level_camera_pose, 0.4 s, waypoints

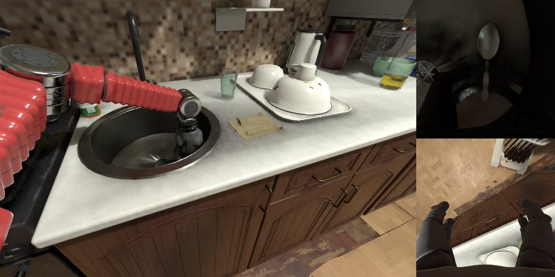R 386 121 144, 0 100 0, -99 0 16, 126, tips 18 -74 147, 18 74 147, -18 74 147, -18 -74 146. L -66 476 509, 0 100 0, 100 0 9, 3, tips 18 11 130, 18 -8 131, -18 -12 131, -18 12 131. Camera 1182, 0 59 81, 100 0 0
R597530286500600500401500516126t500500500i500500500m500500500r500500500 L484619377500600500600500509003t500500500i500500500m500500500r500500500

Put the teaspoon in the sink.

Rr500501500 L484621377501600500600499509000t500498499i500506496m500505498r500494497
